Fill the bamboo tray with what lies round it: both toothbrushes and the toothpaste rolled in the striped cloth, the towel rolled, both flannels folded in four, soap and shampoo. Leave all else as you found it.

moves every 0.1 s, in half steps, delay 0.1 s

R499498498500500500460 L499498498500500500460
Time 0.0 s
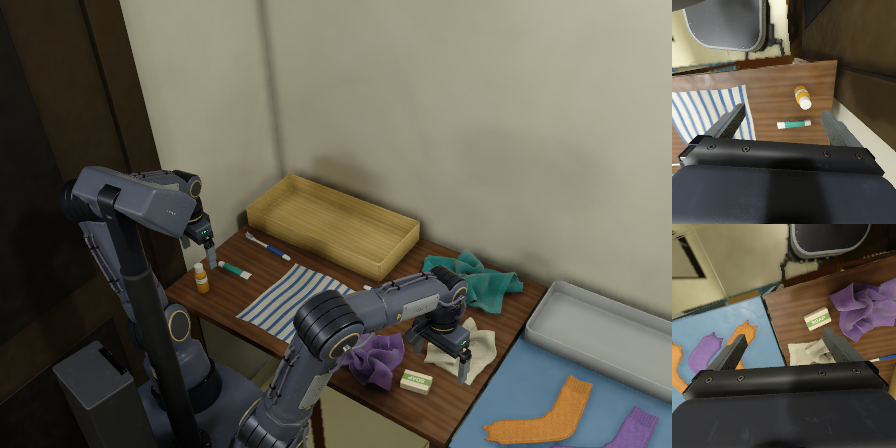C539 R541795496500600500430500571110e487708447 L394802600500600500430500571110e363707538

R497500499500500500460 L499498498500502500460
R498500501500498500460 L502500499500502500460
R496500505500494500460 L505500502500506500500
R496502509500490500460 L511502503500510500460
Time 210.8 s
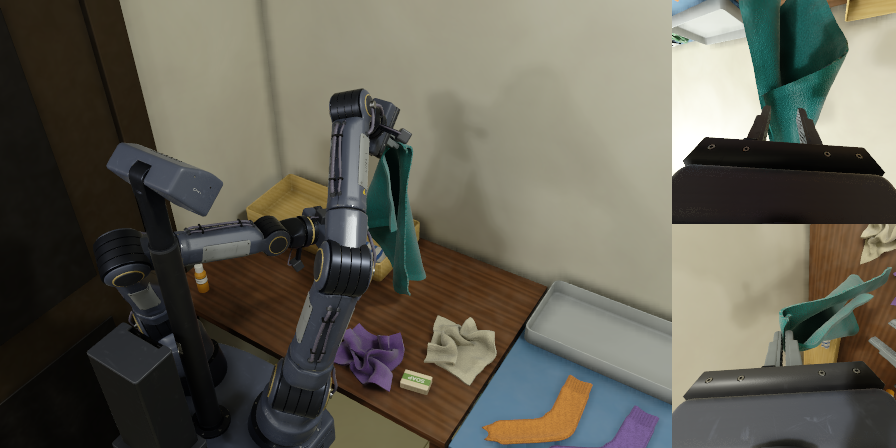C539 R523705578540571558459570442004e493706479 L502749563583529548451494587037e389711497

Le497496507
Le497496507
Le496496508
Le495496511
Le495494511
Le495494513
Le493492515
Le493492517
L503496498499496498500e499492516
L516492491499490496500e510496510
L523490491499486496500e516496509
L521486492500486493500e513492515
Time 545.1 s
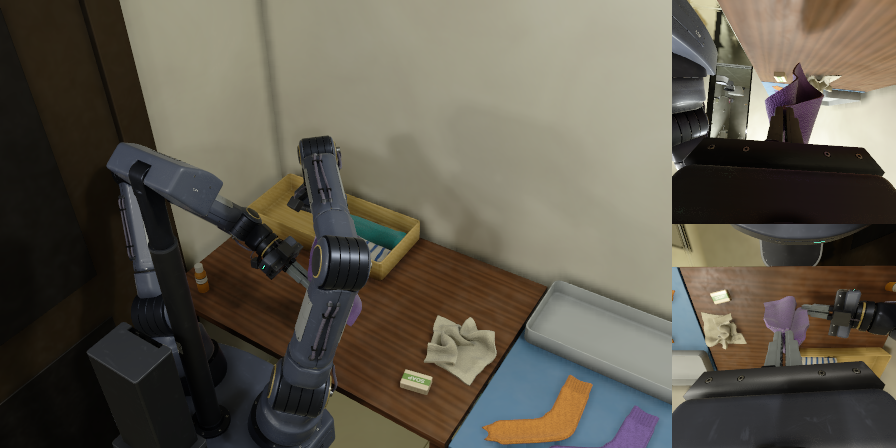C539 R480756559500600500413500549004e492706482 L470801568572549450557501582003e373718583

R500508493502480499500 L472492512507500510500
R500510493502478499500 L472490512508500512500
R499514491500474500500 L468488513508500512500
R499514491500474500500 L468488513508498512500
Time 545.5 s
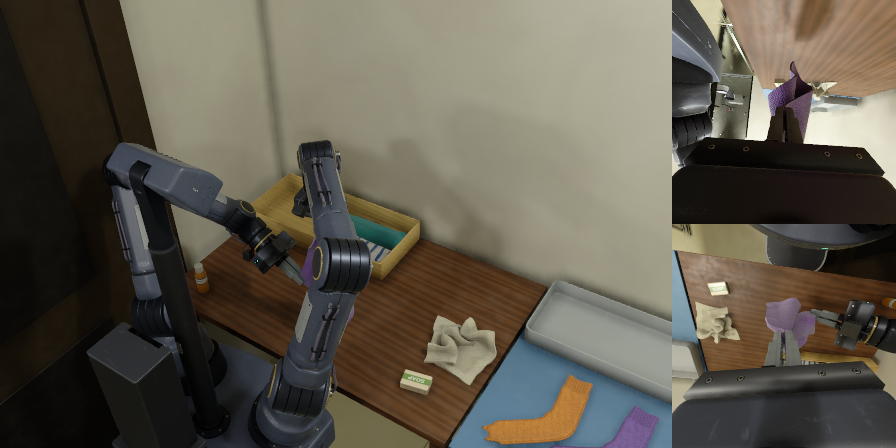C539 R480758558500600500407500536004e493706480 L464800571568556453557500582003e371715576

R499514491500474500500 L468490513508498512500
R499512491500474500500 L471490511508500512500
R499512491500474500500 L472488509510500510500
R500512493500474500500 L475486510509500513500
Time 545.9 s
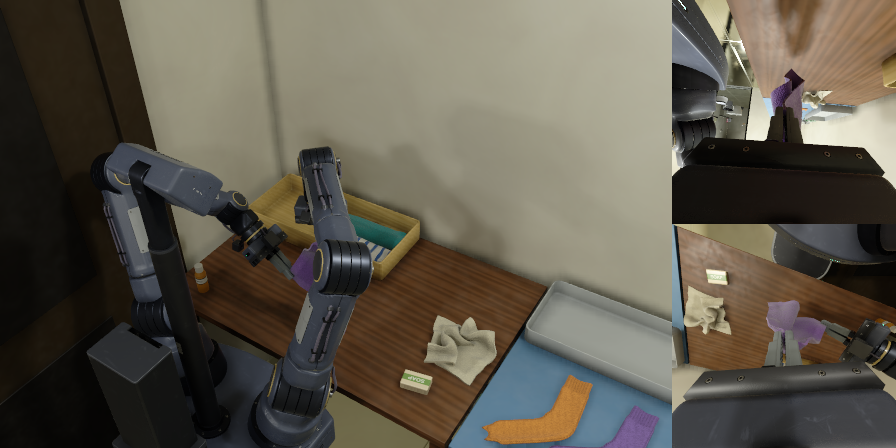C539 R480761556500600500402500518004e493706479 L458798573564564457556500583003e367711568

R500514493500474500500 L474486508509500513500
R500516493500472500500 L474484508509500513500
R499516491500472500500 L476484507509500513500
R499518491500470500500 L476482507509500513500
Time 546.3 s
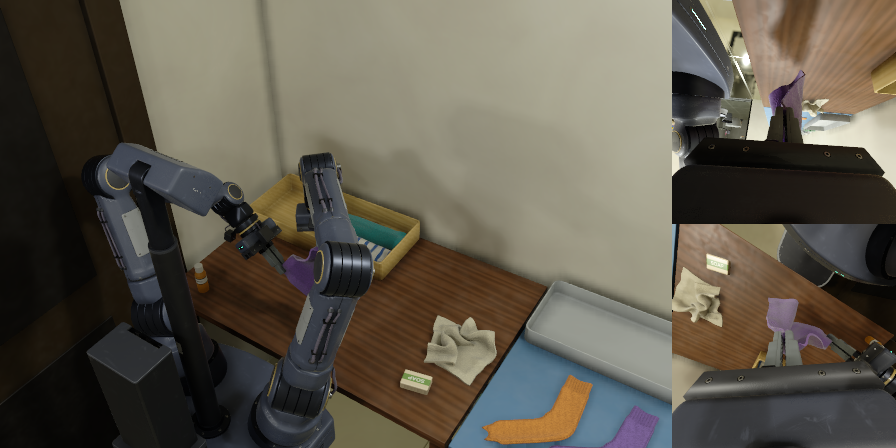C539 R480765555500600500400500500004e493707478 L453795576558572461556500583003e365709562

R499520491500470500500 L476482507510500515500
R499520491500470500500 L476480507510500515500
R500518493502470499500 L476480507510500515500
R499518491502470499500 L475478505510500515500
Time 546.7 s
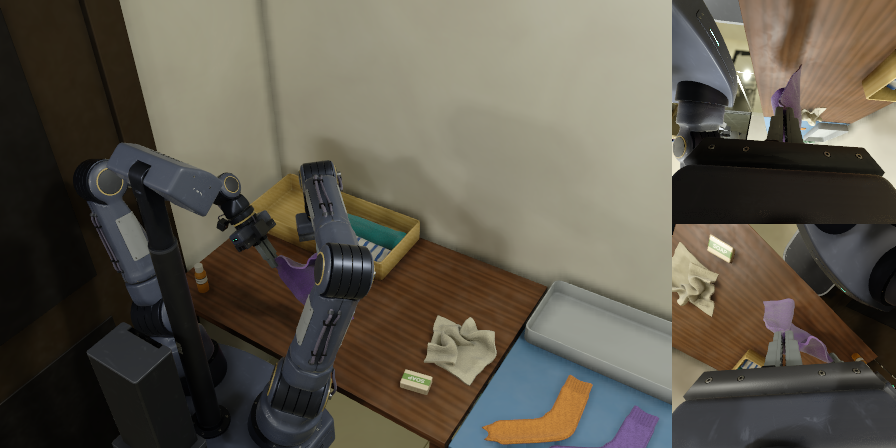C539 R480769554500600500402500479004e494707477 L448791577550580466556500583003e363708556

R499518491500470500500 L478480503510500515500
R500518490500472500500 L480480502509500513500
R500518493500472500500 L481482504509500513500
R500516493500474500500 L482482503509500513500
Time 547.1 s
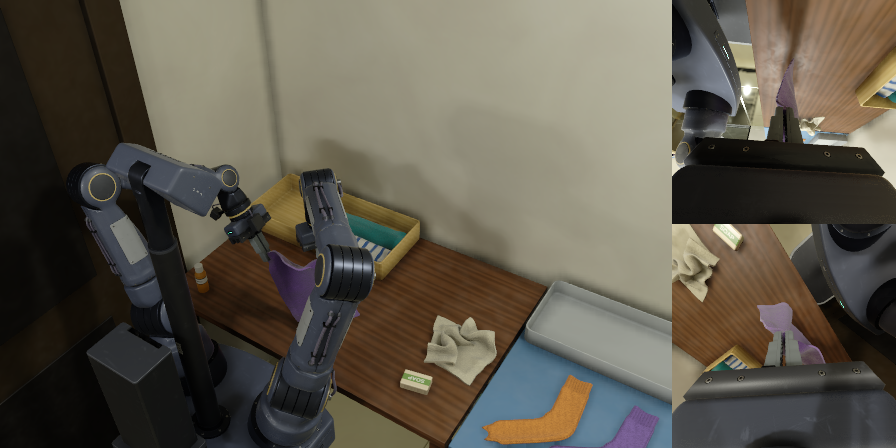C539 R480773552500600500409500459004e494707476 L443787579541587472556500583003e360708551

R500514493500476500500 L485484503509500513500
R500514493500476500500 L487484502508500512500
R500514493500476500500 L486484500508500512500
R498514494500476500500 L487484499508500512500
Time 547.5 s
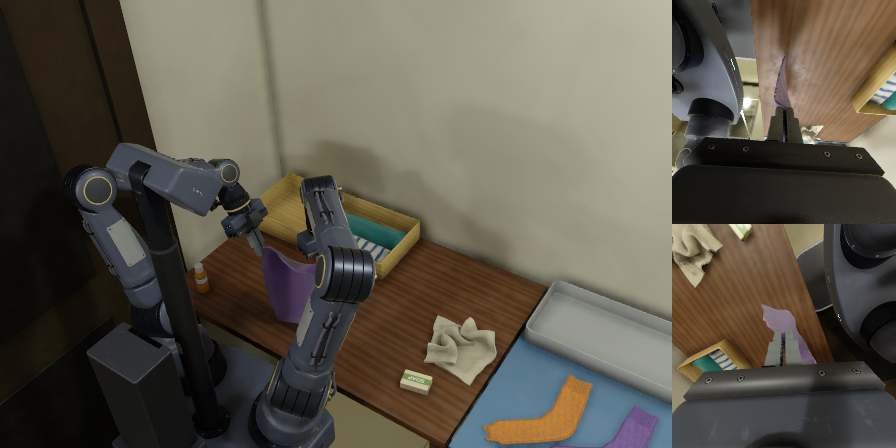C539 R480776551500600500418500443004e494707475 L440784580533592478556500583003e359707549

R497514492500476500500 L488484501511500512500
R500512493502478499500 L487486499509500513500
R500512493502478499500 L489486498508500512500
R500512493500478500500 L490486500507500510500
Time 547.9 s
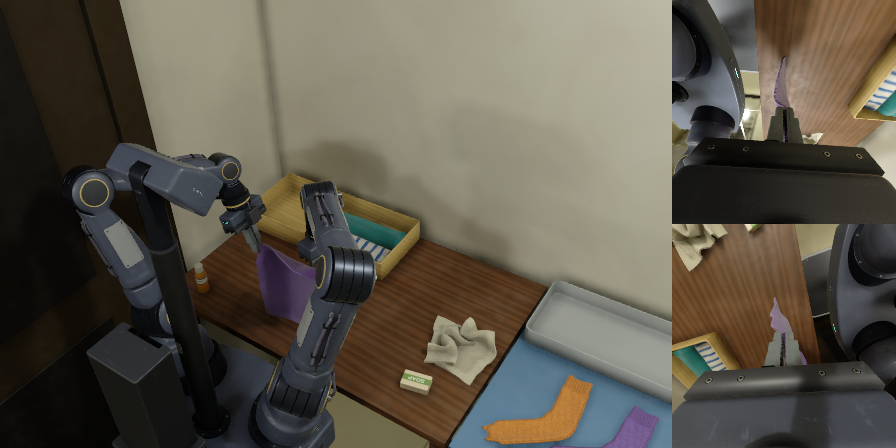C539 R480780550500600500428500430004e494707475 L437781580524596484556500583003e359707548

R500510493500480500500 L490486500507500510500
R500508493500482500500 L492490498507500510500
R499508496500486500500 L493492497506500508500
R499506498500490500500 L496494498503500505500
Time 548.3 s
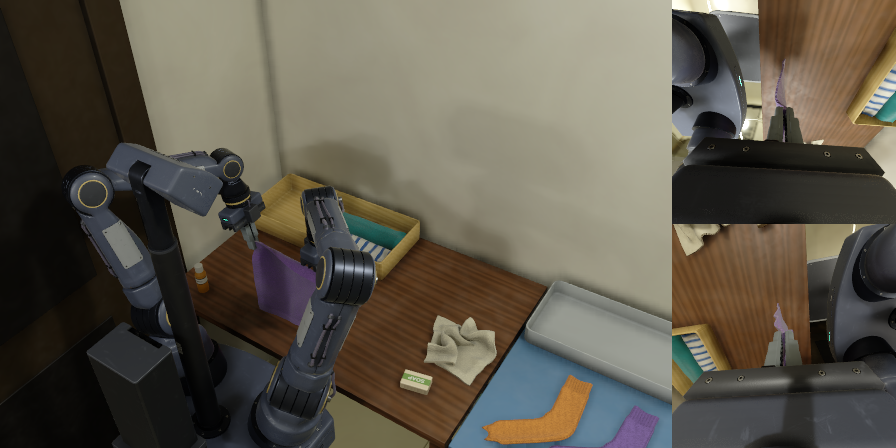C539 R480782549500600500439500421004e494707474 L435778580517598489556500583003e359707548

R499504498500492500500 L496494498502500503500
R499500496
hold
hold
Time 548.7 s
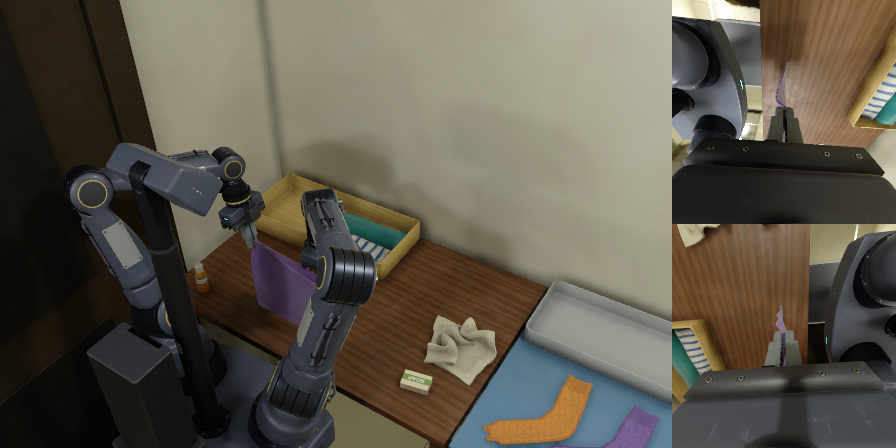C539 R480783549500600500444500417004e495707474 L435778580515598490556500583003e359707548

hold
hold
hold
hold
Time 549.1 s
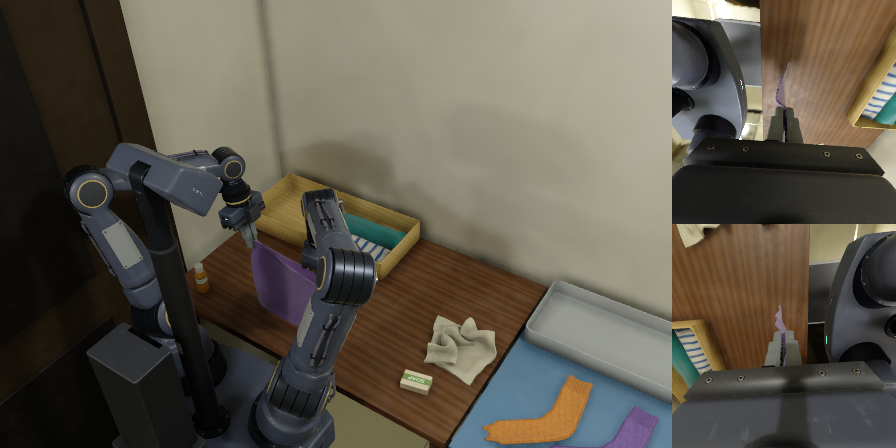C539 R480783549500600500444500417004e495707474 L435778580515598490556500583003e359707548

hold
hold
hold
hold
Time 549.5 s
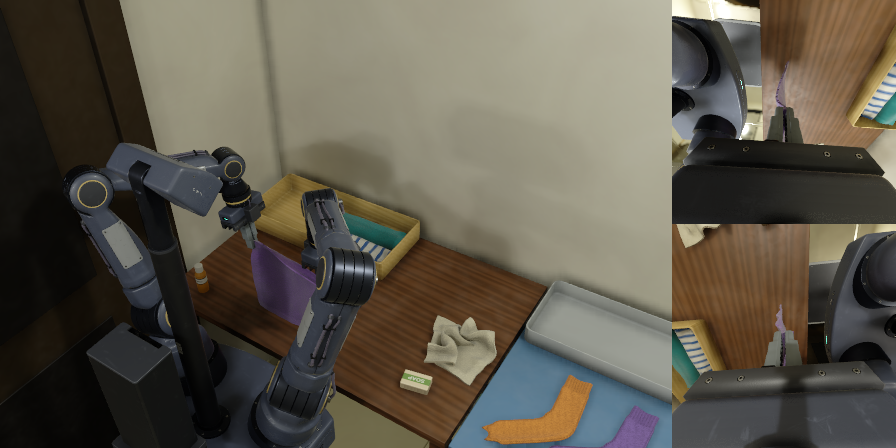C539 R480783549500600500443500418004e495707474 L435778580515598490556500583003e359707548

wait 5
R499504498 L499502498
R500508500 L500506500
R501514502 L499512503501500502500
R501520502 L499516503
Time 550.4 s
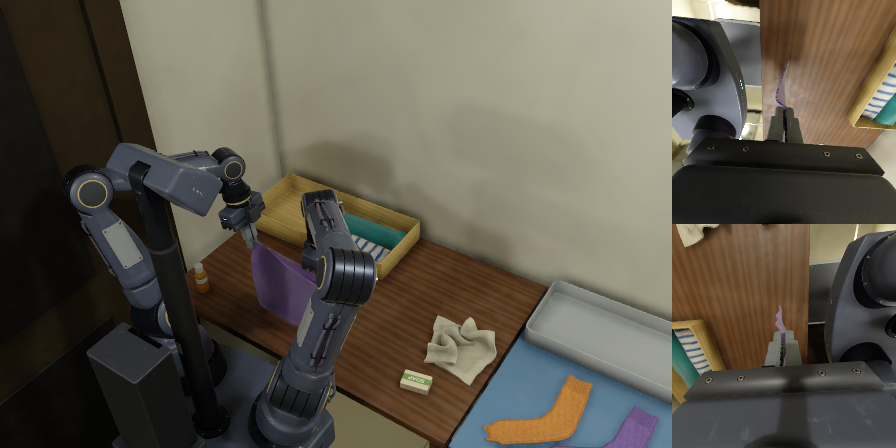C539 R480784549500600500444500417004e495707474 L435778580515598490556500583003e359707548

R501524502 L501520502501500502500
R501524502 L502520503501500502500
R502522503 L502520503
R504520502 L503518505
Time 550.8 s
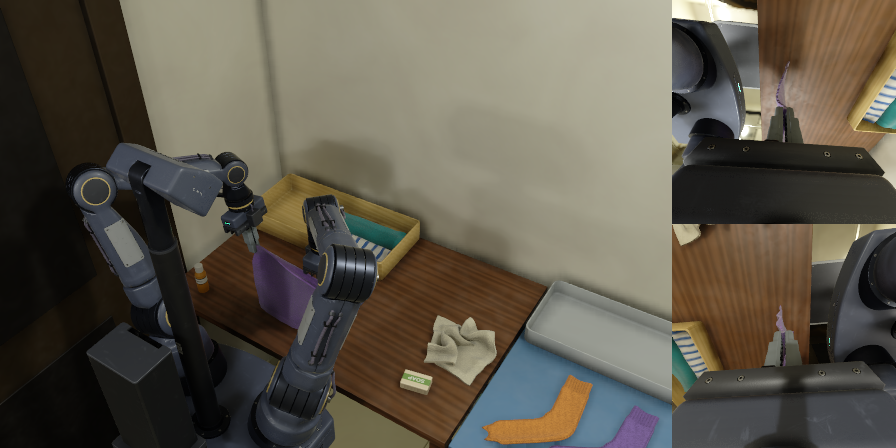C539 R481789550500600500443500417004e495707477 L435782581513599491557500583003e360708551

R503518505 L505518507
R506518508 L505520507
R508518512 L507518510
R512516514 L510516515
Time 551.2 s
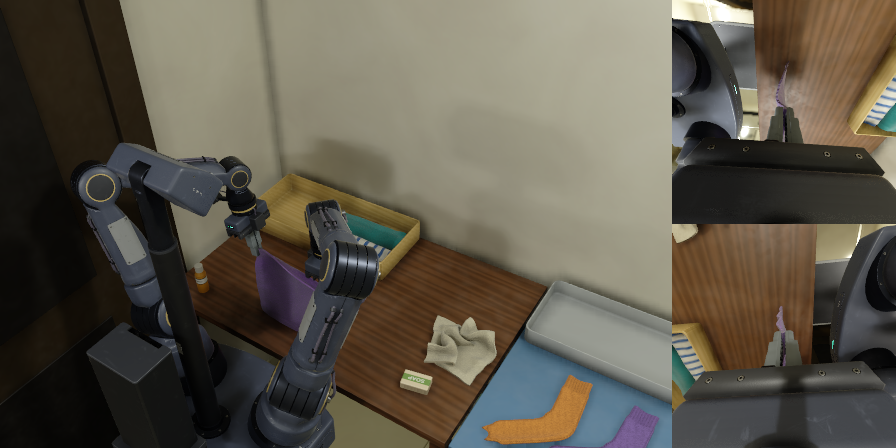C539 R482793551500600500443500417004e496707479 L436787583513599491557500582003e362708553

R513514518 L514516520
R515514521 L515516521
R516516523 L516516523
R518518522 L516516523
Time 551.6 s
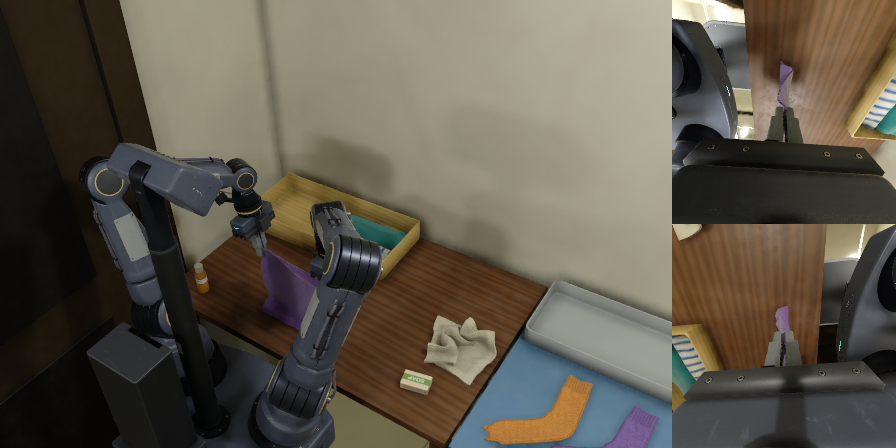C539 R485796555500600500444500417004e498708484 L439790587513599491557500582003e365708559

R516520520 L516518520
R515522521 L514520520
R514522520500500500500 L514522520
R514524520498500501500 L514524520
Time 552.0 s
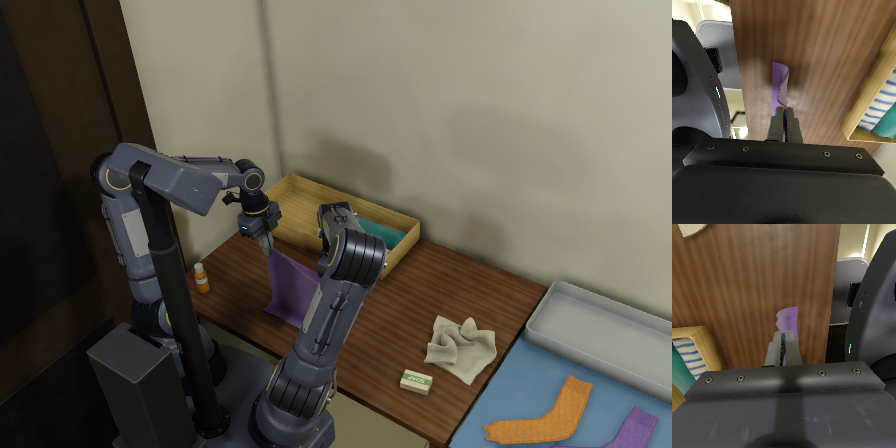C539 R488801560500600500443500418004e500710490 L442794592513599491557500582003e369709565

R514526520 L514526520
R514526520498500501500 L514526520
R515526519498500501500 L514526520
R516528520498500501500 L514526520
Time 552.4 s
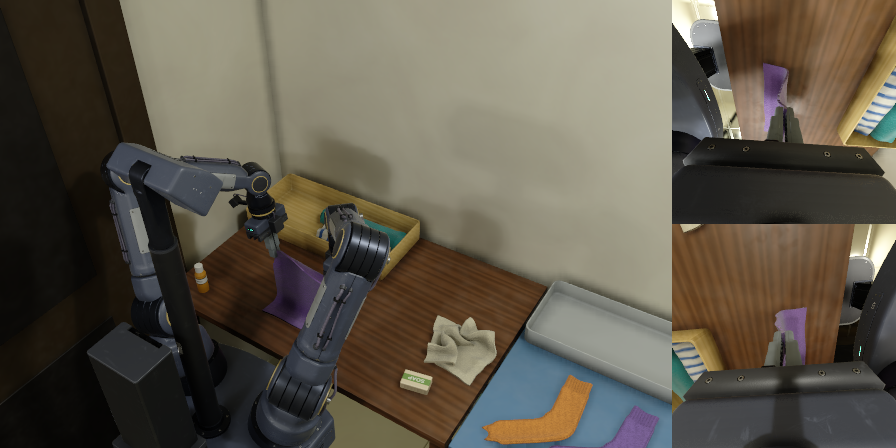C539 R491806565499600498443498418004e502712497 L446800596513599491557500582003e373711570

R516530523499500503500 L516530523
R518532526498500504500 L518532526
R521534527 L519536528
R522538528498498501500 L521538530
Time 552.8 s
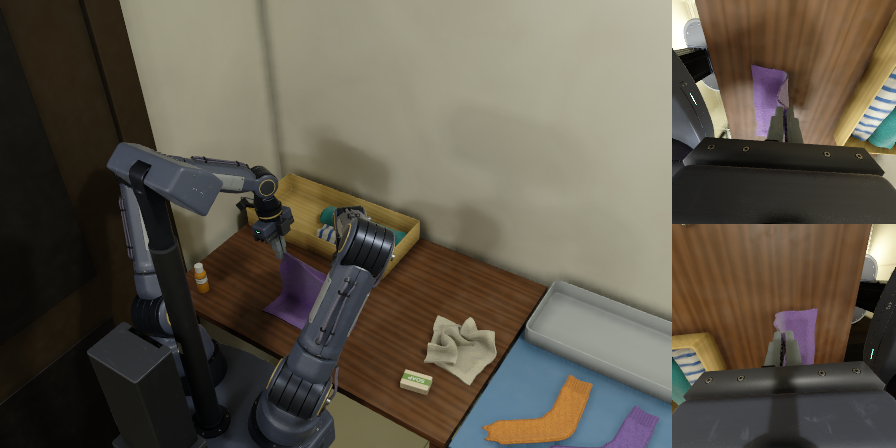C539 R495812570497600497443496418004e504716504 L449806601513599491557500582003e377714577

R519536528498498501500 L519534528
R518532526 L518532526
R514524517498500501500 L513524518
R510516510 L508516512
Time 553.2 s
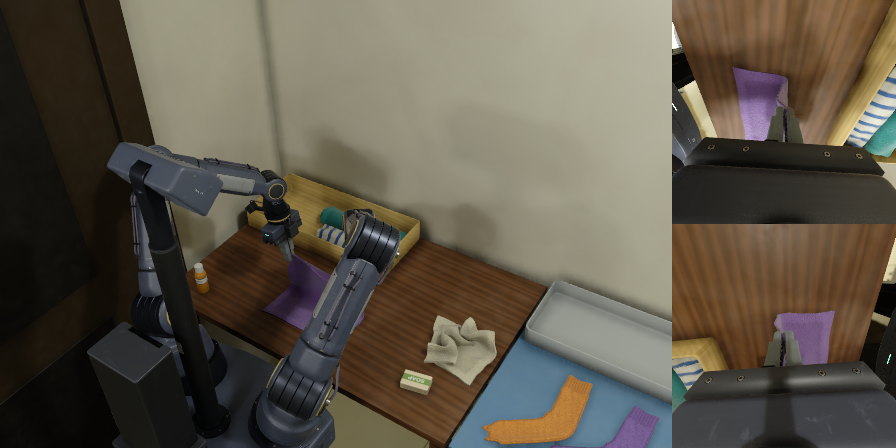C539 R499820576496600495443494418004e507721512 L453814608513599491557500582003e383718584

hold
hold
R499498498 L501498497
hold
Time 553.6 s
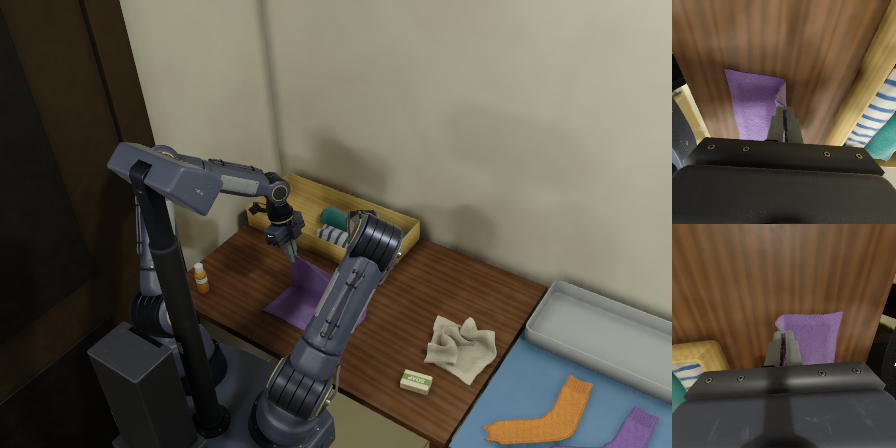C539 R500822578496600495443493418004e508723514 L454816610513599491556500583003e385720586

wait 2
L499498498
R498500497498500501500 L498498497
R497502495494500502500 L495500496
R494504495491500504500 L493504493
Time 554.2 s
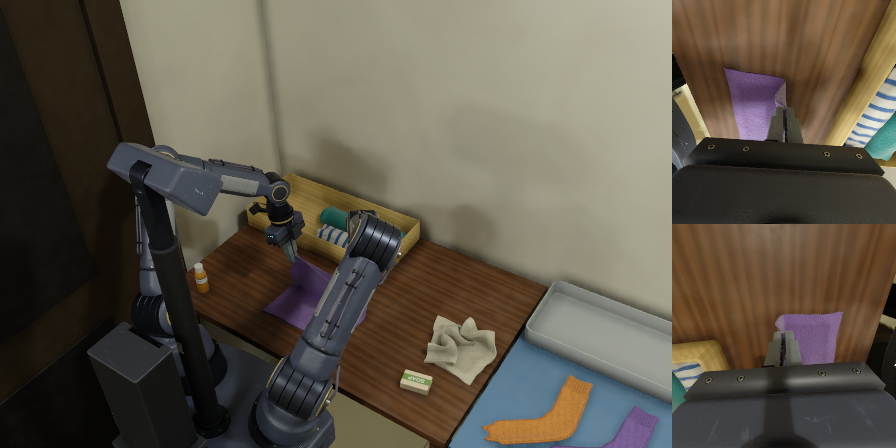C539 R500823578496600495443493418004e508723514 L455816609513599491557500582003e385720586

R493508493490498507500 L490508490
R492510491488498508500 L488510486
R490512490487500509500 L487512485
R490512490485500510500 L484512484501500502500
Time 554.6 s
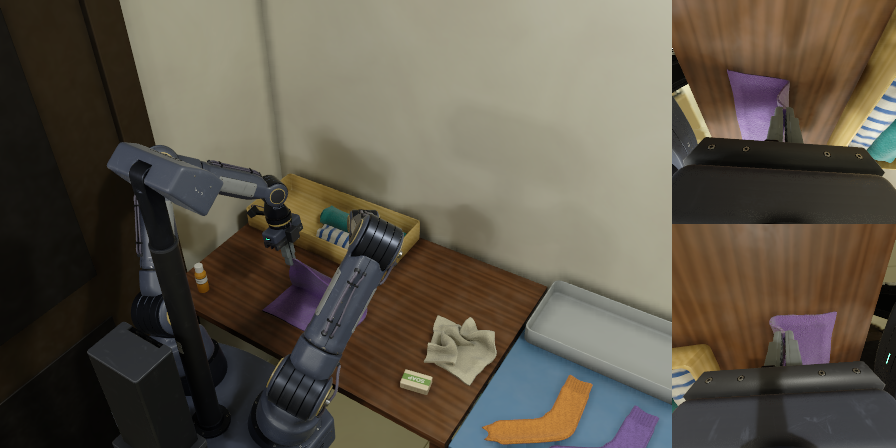C539 R499824577492599487444485418004e509725517 L453818608513599491557500582003e384719585

R488510486485500510500 L485514481
R487510485487500509500 L485514481
R486510483487500509500 L484516480501500502500
R486510483485500510500 L482516481
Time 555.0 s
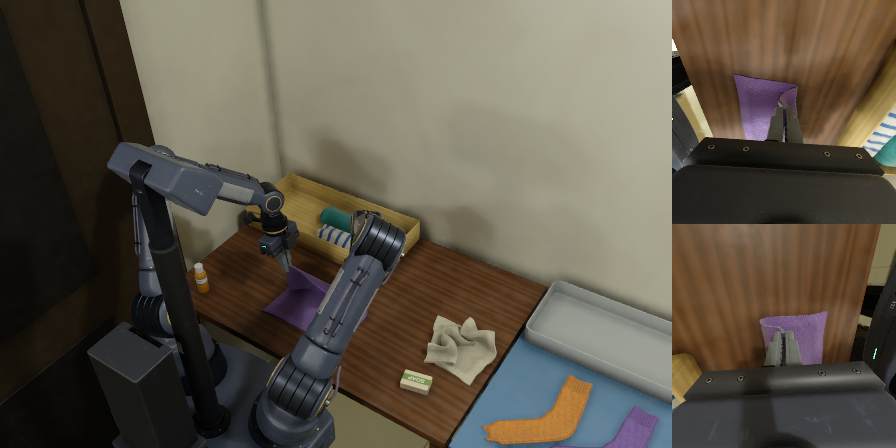C539 R497827575485596478445473421004e511729521 L450821604512599491557500582003e383719584

R486510483485500510500 L482518478501500502500
R486510483487500509500 L484518480501500502500
R487510485488500508500 L486516480
R489510484488500508500 L486514480
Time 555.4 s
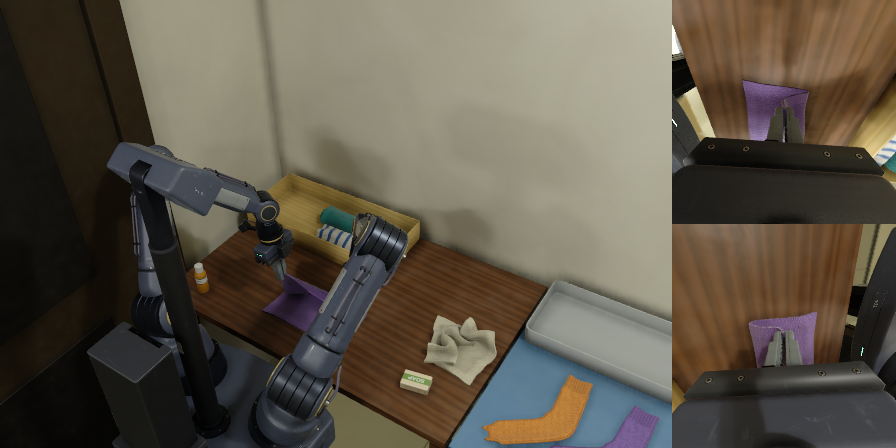C539 R494829572479592468448462424004e512732524 L446825600511599492557500582003e382718583

R489510484488500508500 L485516481501500502500
R489510484490500507500 L486516483
R487510485490500507500 L486516483501500502500
R487508485490500507500 L486516483501500502500
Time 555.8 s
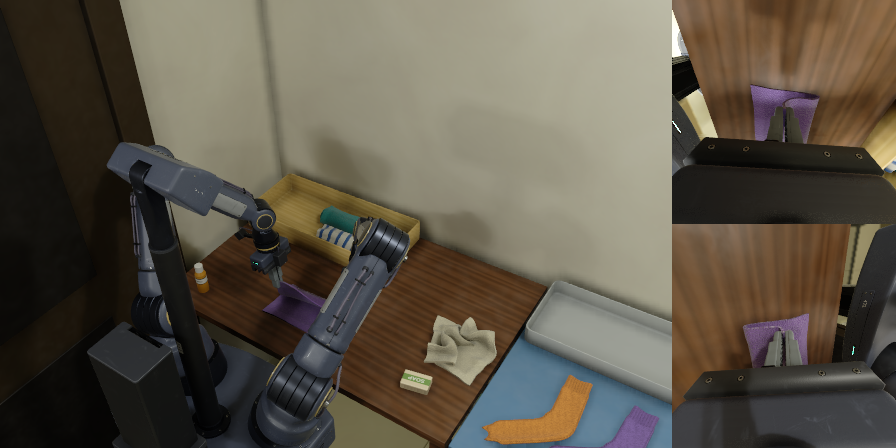C539 R492831569474588461450453427004e513735527 L444829597510599493557500582003e382718583

R487508485490500507500 L487518482501500502500
R490508485490500507500 L487520482501500502500
R490506485492500506500 L487518482502500503500
R491506487493500505500 L489516484
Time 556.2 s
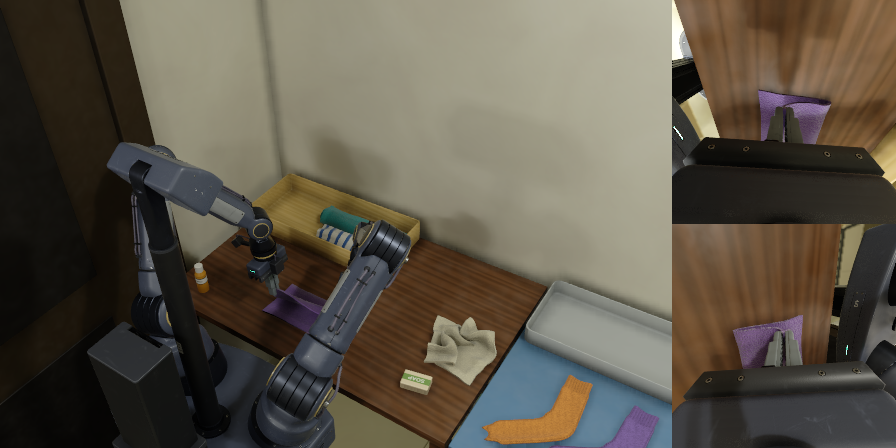C539 R489833566470584455452446431004e514738529 L441833594509599493557500582003e383718583

R491508487 L490514485
R492510488497500502500 L489512488
R493508490 L490510490
R494508492 L493510493
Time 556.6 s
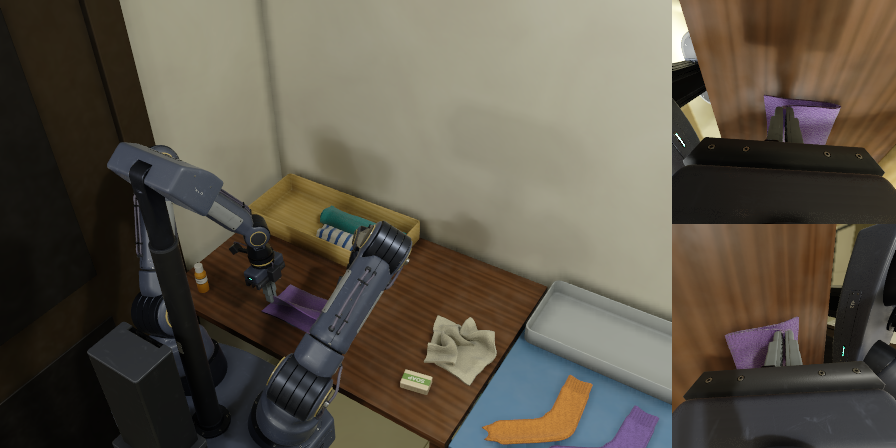C539 R488835564468582453453443433004e514739529 L439836591508599494557500582003e385718583

R495508493 L494510492
R497506495 L495508493
R498504497 L498504494
L498502497
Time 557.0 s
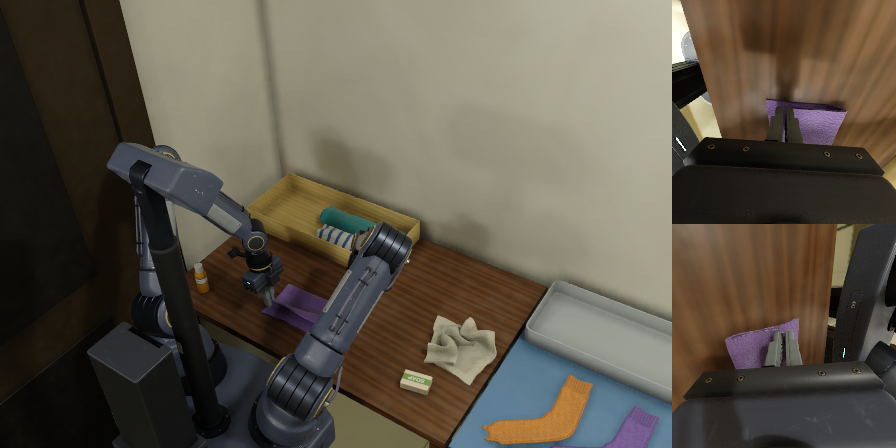C539 R487837562468582452453442433004e514740530 L438838590508599494557500582003e385718584

hold
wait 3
R498498497501500502522 L498500497500500500523
hold
R498496494 L498498497
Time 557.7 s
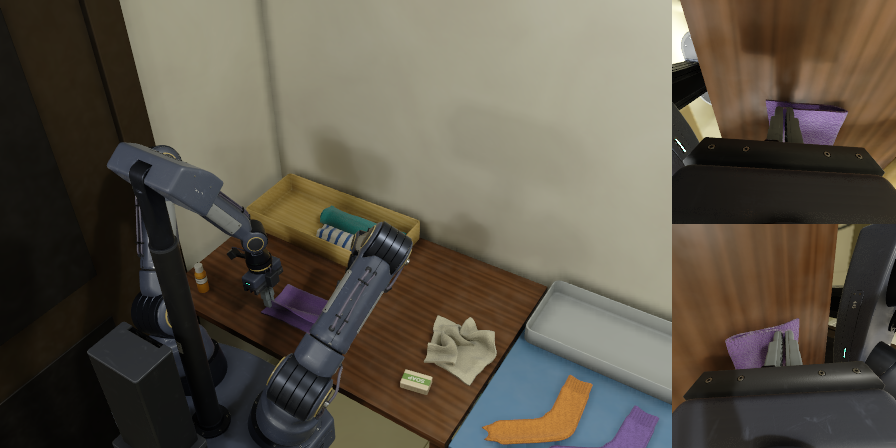C539 R486837562468582452454442433004e514740530 L437839589508599494557500582003e385718584

R498494494502500499500 L498496494
R497492495 L498496494
R498492497503500498515 L497494495502500499504
R499488498503502498500 L497490495
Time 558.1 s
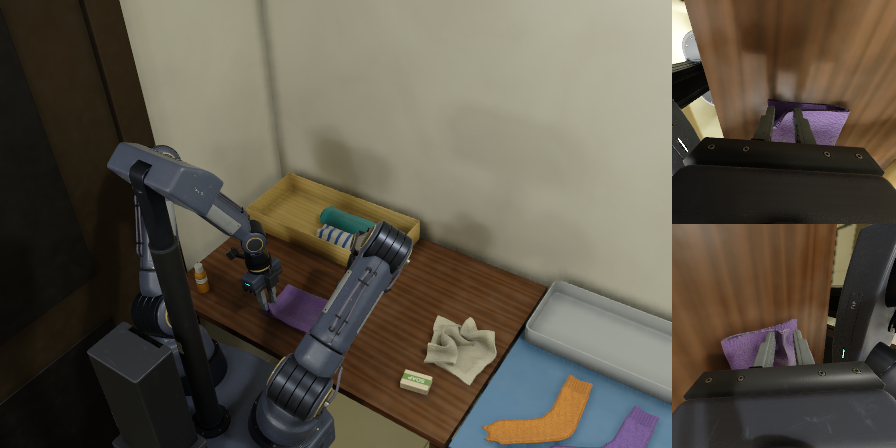C539 R486836562468582453453443432026e514739529 L437838589508599494557500582026e385718583

R502482499503504498500 L495484493
R502474499504504495500 L494478492
R504472499503504493500 L493472493
R503472501504506492500 L494468495
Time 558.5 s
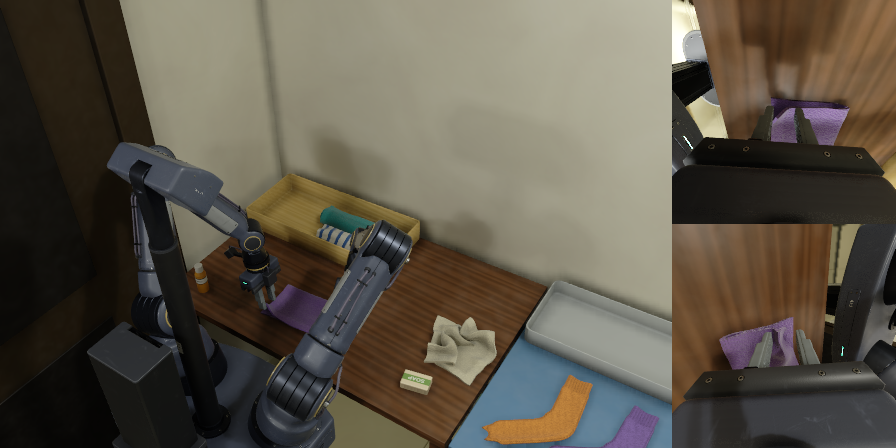C539 R486833562469584456451446432034e514736526 L436836588509599495557500582030e383716581

R503476501504508492516 L494468499500500500530
R501480502503510491500 L494470502
R501486502503512491500 L495472506499500498500
R501488502504514488500 L493472515
